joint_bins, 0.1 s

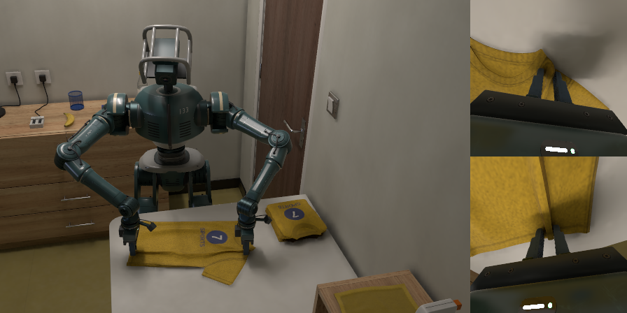R joints 84 31 -115 91 -96 63 -24, 462 -150 795, 0 0 -100, 100 -7 0, 20. L joints 86 46 -117 85 -91 60 -53, 490 288 794, 0 1 -100, 100 -5 0, 20. Torso joints 405. Base. Camera 1902 52 2077, -85 11 -51, 11 99 3

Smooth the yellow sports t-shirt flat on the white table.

128 129 128 130 127 127 129 36 128 128 128 128 128 129 128 38 128 128 128 128
